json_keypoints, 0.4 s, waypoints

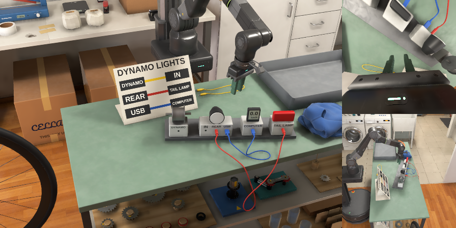R 642 17 172, -11 -5 -99, 41 -91 0, 27. Base. Camera 1861 -657 1041, -77 25 -59, 32 95 -1
{"arm": {"points": [655.1, 23.7, 291.0, 632.4, 38.8, 171.8, 651.5, -4.1, 172.0]}, "base": [0.0, 0.0, 0.000]}

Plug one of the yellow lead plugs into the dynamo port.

{"arm": {"points": [538.6, 20.3, 271.1, 508.5, 21.3, 152.6, 543.6, -10.0, 152.7]}, "base": [-0.2, 0.0, 0.000]}
